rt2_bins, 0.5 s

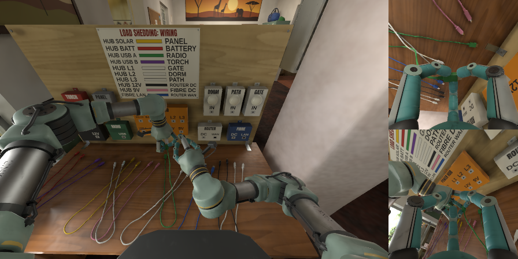R 503 49 266, 92 38 1, 7 -16 -99, 31, tips 0 -24 146, 20 12 147, -20 12 147. L 579 141 159, 8 -3 -100, 67 74 3, 17, tips 0 16 130, 15 -5 130, -16 -9 132. Base. Head 0 36. Camera 114 1 608, 81 0 -59, 0 -100 0

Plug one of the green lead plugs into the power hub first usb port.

0 121 160 108 127 127 132 199 128 128 128 128 128 128 128 128 128 110 131 165 125 128 143 250 128 128 128 127 127 128 127 129 128 128 128 128 128 128
